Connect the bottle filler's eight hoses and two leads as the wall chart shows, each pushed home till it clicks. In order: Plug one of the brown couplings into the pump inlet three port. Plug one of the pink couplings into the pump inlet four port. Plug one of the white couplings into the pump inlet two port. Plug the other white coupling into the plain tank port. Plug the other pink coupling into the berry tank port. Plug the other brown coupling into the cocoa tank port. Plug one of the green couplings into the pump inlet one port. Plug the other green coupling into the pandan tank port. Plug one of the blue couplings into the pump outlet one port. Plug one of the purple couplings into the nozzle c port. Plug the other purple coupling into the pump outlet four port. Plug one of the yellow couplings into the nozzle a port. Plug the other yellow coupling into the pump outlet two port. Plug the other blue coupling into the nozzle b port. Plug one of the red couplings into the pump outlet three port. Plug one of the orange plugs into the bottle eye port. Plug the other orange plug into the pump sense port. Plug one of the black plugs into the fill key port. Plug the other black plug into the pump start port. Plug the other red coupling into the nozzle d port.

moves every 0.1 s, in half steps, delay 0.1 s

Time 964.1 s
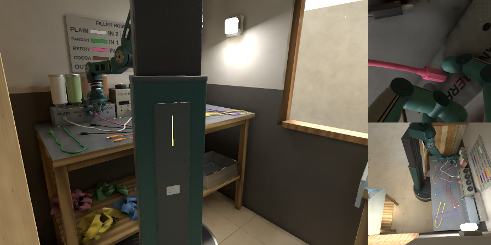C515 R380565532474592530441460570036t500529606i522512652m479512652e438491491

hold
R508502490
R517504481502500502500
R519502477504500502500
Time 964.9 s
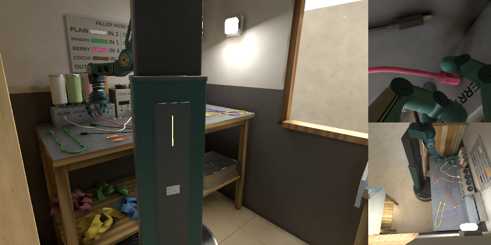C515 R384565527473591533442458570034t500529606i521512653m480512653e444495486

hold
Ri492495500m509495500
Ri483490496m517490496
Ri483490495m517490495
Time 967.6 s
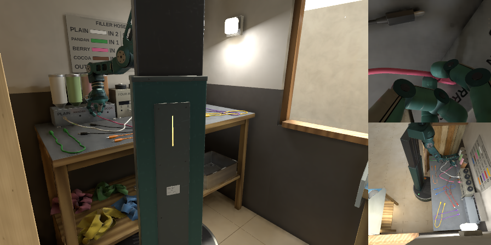C515 R382565529475592530441461570017t500529606i509505651m491505651e439492490

R479496527
R487498518
R494500510
R498502504
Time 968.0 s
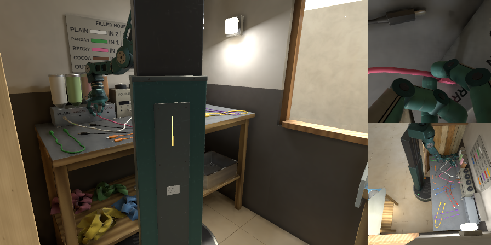C515 R382565529475592531441460570017t500529606i509505652m491505651e440492489

R498502504
R498502506502500502500
hold
hold
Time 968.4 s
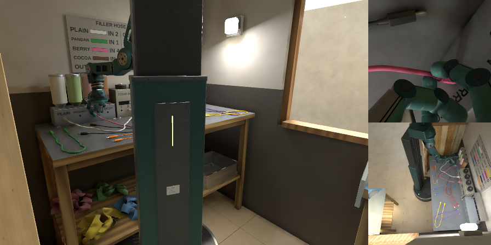C515 R382565529474591532442458570017t500529606i509505652m491505651e442494488

Ri497498497m502499498
Ri511507499m489507499
hold
Ri511507498m489507498
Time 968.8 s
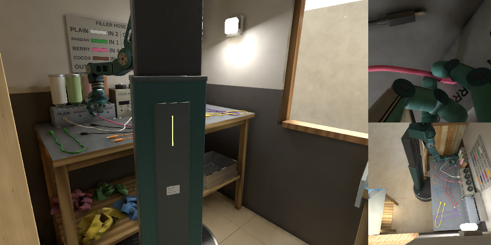C515 R382565529473591532442458570020t500529606i511506651m489506651e442494488

Ri509505501m492505501
Ri503502502m497502502
Ri500500502m500500502
Ri497498502m502499502
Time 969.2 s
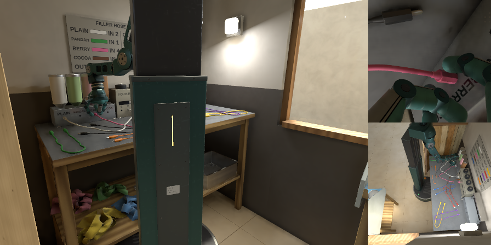C515 R382565530473591533442458570038t500529606i523513651m477513651e442493488

Ri498499501m502499501
hold
hold
R512480492508496506500i499500500
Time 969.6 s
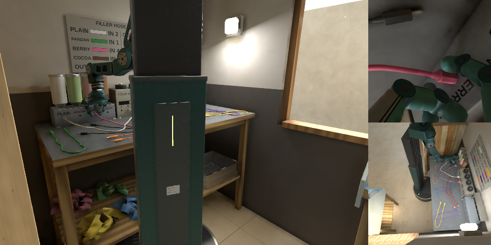C515 R382565530473591533442458570035t500529606i521512653m479512653e442493488

R530458489514490513500
R560450498515474517500
R587450515513456517500
R605462528510442512500
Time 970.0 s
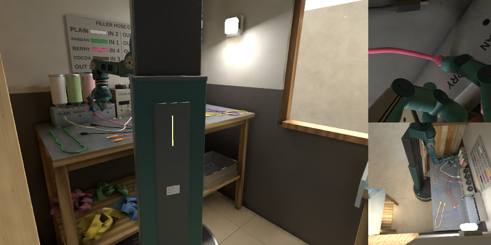C515 R388558529463586536439448560034t500529606i521512653m479512652e454498481

R613478534506436506500
R613496538502434500500t500500501
R609510538500434494500
R601528538501436484500
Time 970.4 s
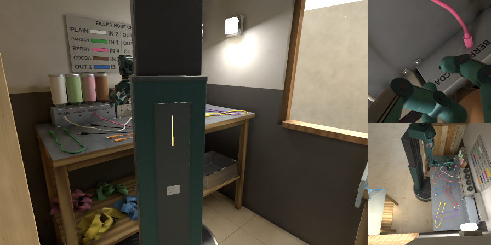C515 R411552535445582518423442526034t500529606i520512653m479512652e467501475

R591540533501442476500
R571538525501456476500
R549528518501470480500
R524516509502484488500
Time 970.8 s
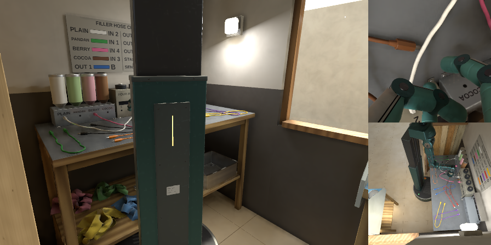C515 R431560541453588495412453491034t500529607i520512653m479512652e467500481

hold
R500500500
hold
hold
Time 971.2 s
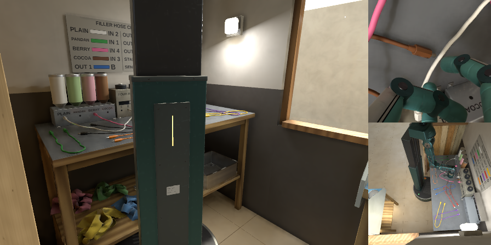C515 R434562542458591493411458484034t500529607i520512653m479512652e466500482

R500500500
R504510500
R510526498500502500500
R512538498498504500500
R512542500
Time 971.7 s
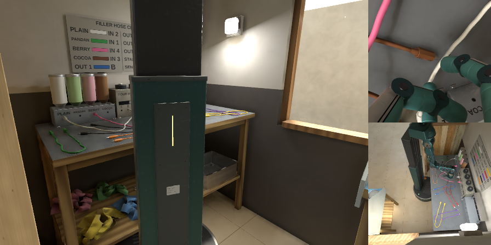C515 R435564542458591493411458485034t500529607i520512653m479512652e467500482

R508538502
R502532500
R500522500
R500510500
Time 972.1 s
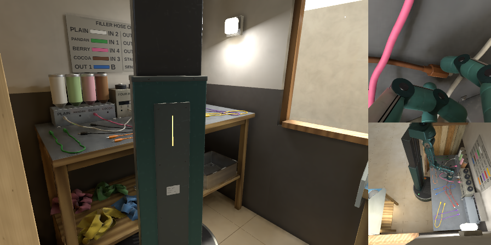C515 R436573542458591493410458487034t500529607i520512653m479512652e466500483

hold
hold
hold
Ri484491497m516491497
Ri477487487m523487487
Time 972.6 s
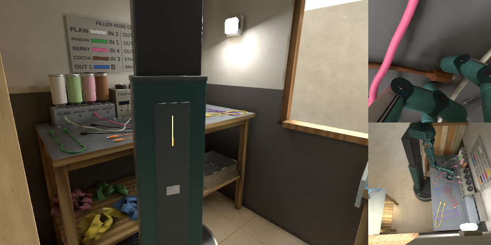C515 R436574542458591493410458486034t500529607i520512653m479512652e466500483

Ri477487486m523487486
Ri477487484m522487484
Ri478487484m522487484
hold
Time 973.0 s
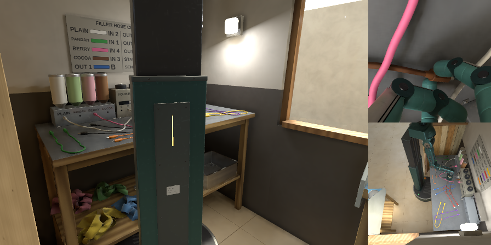C515 R436574542458591493410458486022t500529607i513507651m488507650e466500483

hold
hold
hold
R524490503
R544478508
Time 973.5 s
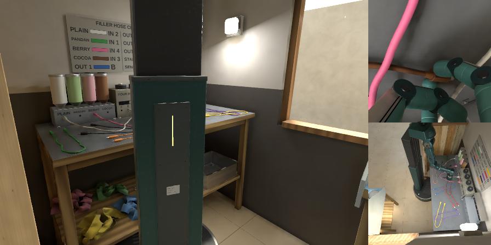C515 R436574542458591493410458486022t500529607i513507650m488507650e466500483

R544458506500502504500
R528440503500502508500
R492430492497504514500
R457432480497508520500
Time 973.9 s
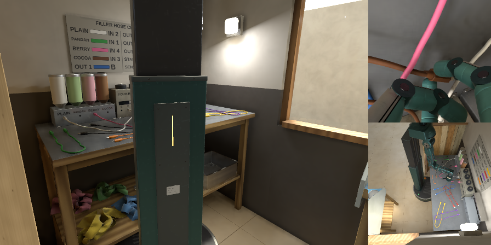C515 R444565543455589494412455487022t500529607i513507650m488507650e469500480

R425446471497510520500
R407462467497512518500
R399482462498514510500
R397498462500516500500
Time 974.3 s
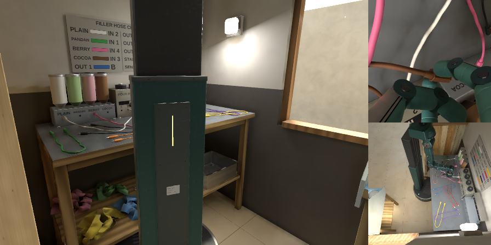C515 R430553538443582496418443494022t500529607i513507650m488507650e469501477

R397516462500516490500
R401526466499516484500
R429524481497528486500
R460518501498542492500
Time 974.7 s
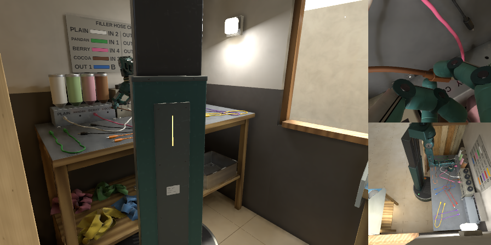C515 R408556530449586503414449504022t500529607i512507650m488507650e464500478

R482512511498546496500
R491508514498546498500
R491508516500546500500
R491510516500546500500
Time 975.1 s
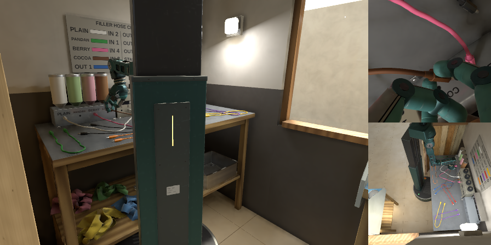C515 R402559531456588517418453533022t500529607i512507650m488507650e460499481

R491508518498546498500
R489506518498544498500
R489506516498540500500
R494506512498534500500
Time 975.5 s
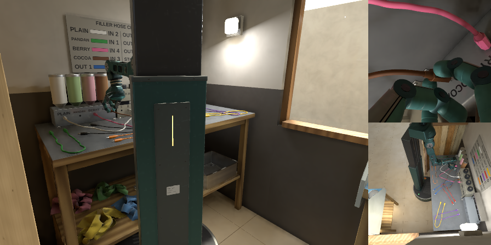C515 R400561535466589530433454559022t500529607i512507650m487507650e456498483

R498502506500520500500
hold
R500500500
hold
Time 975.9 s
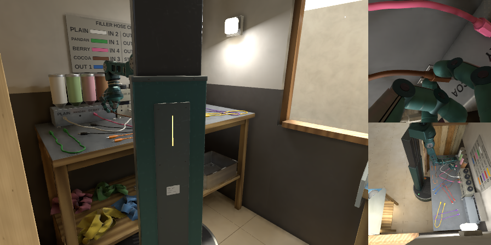C515 R400561537471589535444454569022t500529607i512507650m487507650e455498484

hold
hold
R496506504498502498500
R492512508498504498500
